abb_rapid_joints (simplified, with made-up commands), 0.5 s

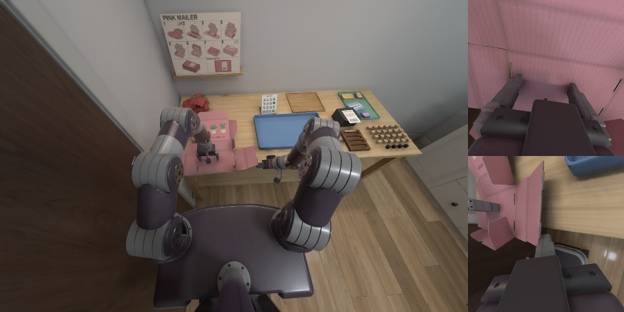R joints 21 37 60 78 93 41 -122, 423 -171 825, 33 58 -74, 27 -81 -51, 0. L joints -10 54 25 79 -2 19 12, 495 116 815, 6 0 -100, 1 -100 0, 94. Torso joints 761. Base. Camera 9 -6 1622, 52 -3 -85, -6 -100 0
T_ROB_R: MoveAbsJ [21.0,37.0,59.8,77.7,92.9,41.5,-121.9], v10, fine, tool0;
T_ROB_R: g_MoveTo 0.0;
T_ROB_L: MoveAbsJ [-9.7,54.0,24.7,78.5,-1.8,19.3,11.8], v10, fine, tool0;
T_ROB_L: g_MoveTo 93.6;
Set_torso [761.3];
Set_base [0.0,0.0,0.0];

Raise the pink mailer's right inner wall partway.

T_ROB_R: MoveAbsJ [8.4,21.6,63.2,87.5,102.5,40.1,-118.3], v200, fine, tool0;
T_ROB_R: g_MoveTo 0.1;
T_ROB_L: MoveAbsJ [-9.7,55.1,25.0,78.1,-1.8,18.8,11.6], v20, fine, tool0;
T_ROB_L: g_MoveTo 93.7;
Set_torso [760.5];
Set_base [-0.1,0.0,0.0];
